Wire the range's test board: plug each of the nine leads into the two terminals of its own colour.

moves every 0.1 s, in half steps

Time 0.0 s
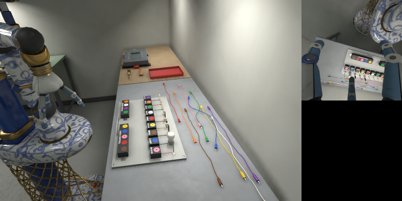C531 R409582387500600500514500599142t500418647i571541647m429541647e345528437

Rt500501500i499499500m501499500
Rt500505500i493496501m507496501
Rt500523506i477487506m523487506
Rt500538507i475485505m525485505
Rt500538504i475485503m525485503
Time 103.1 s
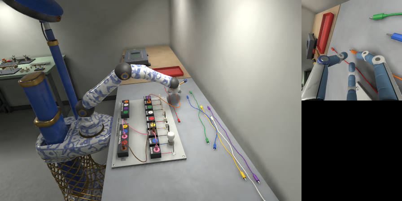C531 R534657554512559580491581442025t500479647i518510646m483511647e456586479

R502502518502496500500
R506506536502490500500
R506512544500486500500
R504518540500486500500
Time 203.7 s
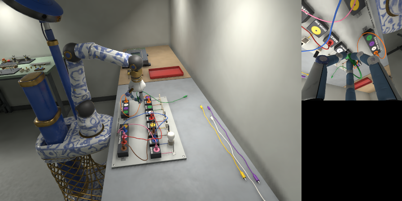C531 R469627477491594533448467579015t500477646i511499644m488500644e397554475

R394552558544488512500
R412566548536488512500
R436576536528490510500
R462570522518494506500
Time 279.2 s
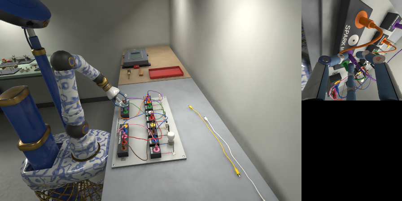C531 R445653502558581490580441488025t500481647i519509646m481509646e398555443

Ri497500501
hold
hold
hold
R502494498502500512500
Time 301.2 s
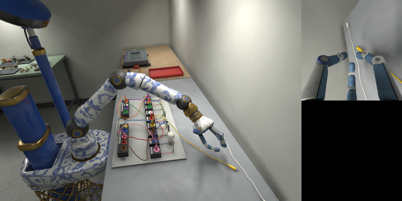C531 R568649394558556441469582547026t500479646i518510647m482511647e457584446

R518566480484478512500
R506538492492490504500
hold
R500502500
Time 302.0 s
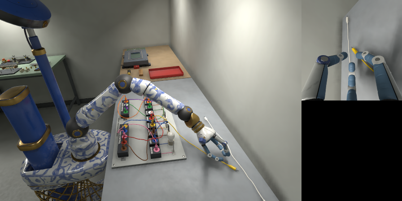C531 R571657391561554442461584537026t500479646i518510647m482511647e461589447

R526502474
R532508466
R530514472502498500500
R520524482
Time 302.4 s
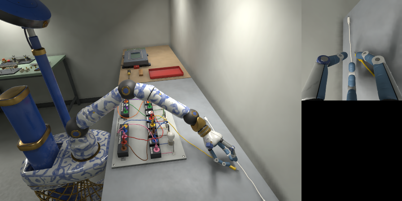C531 R577660385561555442460584538026t500479646i518510647m482511647e466594440

R510530490
R504530498
R502528498
R500522500
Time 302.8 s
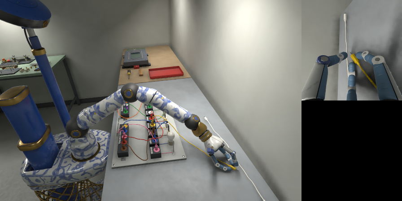C531 R578666384561555443460584538026t500479646i518510647m482511647e468598439

R500514500
R500510500
hold
hold
Ri500504500m499504500
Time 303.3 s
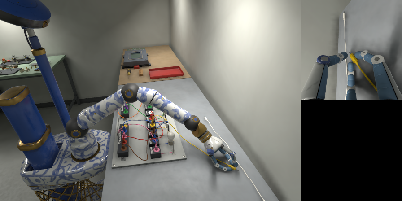C531 R578667384561555443460584538023t500479646i518507646m483507646e468599440

Rt500498500i490497500m510497500
R500506498i481492492m519491492
Rm517492492
Ri488498494m512497494
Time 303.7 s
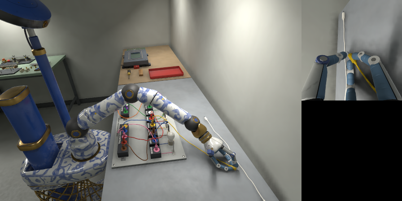C531 R578668384561555443460584538015t500477646i512502645m489501645e469599440

Ri489501496m511501496
hold
hold
hold
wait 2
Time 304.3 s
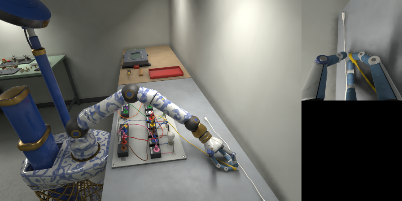C531 R578668384561555443460584538015t500477646i512503645m489503646e469599440

Ri481493488m519493487
Ri480493487m521493486
Ri480494488m520494487
Ri481497490m519497490
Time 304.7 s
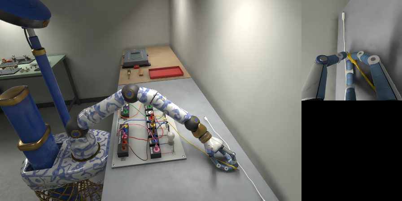C531 R578668384561555443460584538014t500477646i512500644m489500644e469599440

Ri481498490m518498490
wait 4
R492478504
R484452510
R472420516510508496500
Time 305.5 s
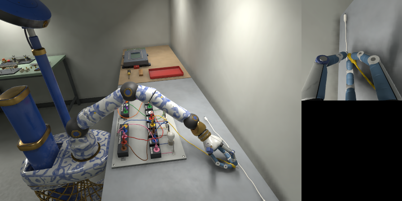C531 R577663385561555443460584538014t500477646i512500644m489500644e467595441

R460400522520516490500
R448384528528522486500
R440378534534526484500e426418494
R434382536540530484500e422424494
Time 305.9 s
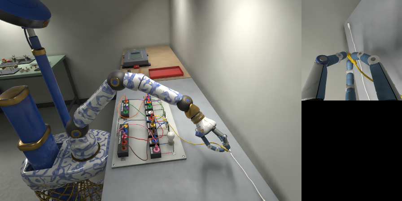C531 R566641391558560445475578557014t500477646i512500644m489500644e453578439

R428386540542534482500e418430494
R422392542544538482500
R416396546546540482500
R410404548548542482500
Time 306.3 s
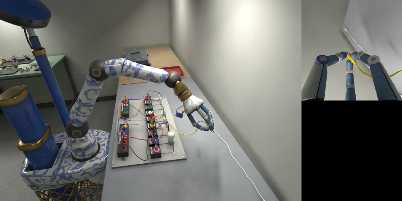C531 R550618399554568451502557582014t500477646i512500644m489500644e436565438

R406410552550544482500
R402416554550548484500
R398422554550550484500
R396426556552552486500
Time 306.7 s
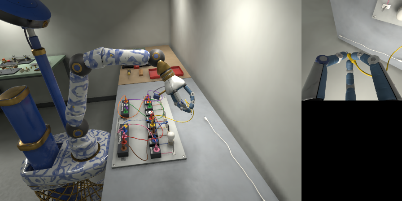C531 R530601411549577460536524590014t500477646i512500644m489500644e417557435

R394430558552554486500
R392434560550558488500
R390436560548560490500
R392440560544562492500
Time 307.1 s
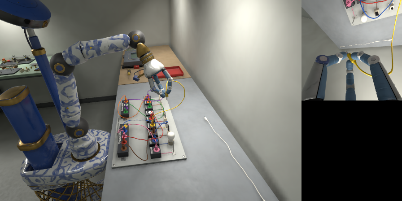C531 R507587423543585470570489571014t500477646i512500644m489500644e401554430

R390442560542564492500
R388444562540564492500
R386448564534566492500
R386456566528568492500
